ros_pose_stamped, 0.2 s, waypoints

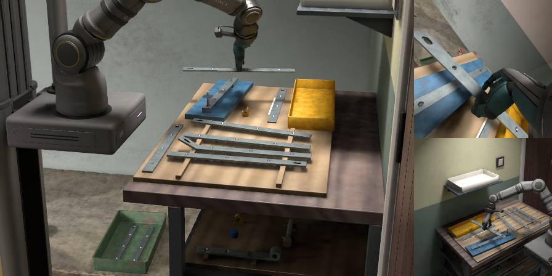R 417 306 108, -1 -6 -100, -20 98 -6, 8, tips 15 22 91, 15 54 91, 4 30 60. Base. Camera 714 -1591 622, -19 92 -35, 98 20 0
pose: {position: {x: 0.4173, y: 0.3060, z: 0.1077}, orientation: {x: 0.099, y: -0.995, z: 0.031, w: 0.007}}
gripper: {position: 0.0077}
thumb: {thumb_x: 0.0147, thumb_y: 0.0220, thumb_z: 0.0913}
index: {index_x: 0.0151, index_y: 0.0543, index_z: 0.0913}
middle: {middle_x: 0.0044, middle_y: 0.0303, middle_z: 0.0600}
base: {forward: 0.0000, left: 0.0000, turn_left: 0.000}

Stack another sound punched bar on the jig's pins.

pose: {position: {x: 0.3996, y: 0.3074, z: 0.1081}, orientation: {x: 0.321, y: -0.946, z: 0.037, w: 0.002}}
gripper: {position: 0.0000}
thumb: {thumb_x: 0.0150, thumb_y: 0.0334, thumb_z: 0.0861}
index: {index_x: 0.0169, index_y: 0.0434, index_z: 0.0858}
middle: {middle_x: 0.0045, middle_y: 0.0307, middle_z: 0.0593}
base: {forward: -0.0001, left: -0.0001, turn_left: 0.000}
